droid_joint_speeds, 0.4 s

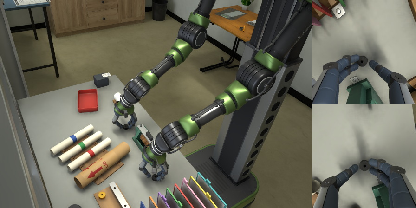R joints -11 19 51 -30 -43 -138, 589 -168 26, -9 -8 -99, -96 27 7, 24, tips 0 -22 145, 12 19 146, -12 19 146. L joints -6 24 44 27 -37 132, 621 142 27, -2 7 -100, 80 -59 -6, 23, tips 0 20 145, 12 -19 147, -12 -20 146. Torso joints 825. Base. Camera 1007 665 921, -44 -63 -63, -85 53 7

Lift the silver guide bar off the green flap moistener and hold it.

[0.02, -0.28, 0.90, 0.23, -0.47, -0.26, 0.73, 0.000, 0.000, 0.000, 0.000, 0.003, 0.000, 0.000, 0.002, 0.000, 0.10, -0.02, 0.36, 0.36, -0.88, -1.05, 0.72, 0.000, 0.004, 0.000, 0.000, 0.000, 0.000, 0.000, -0.002, 0.000, 0.000, 0.000, 0.000, 0.000]
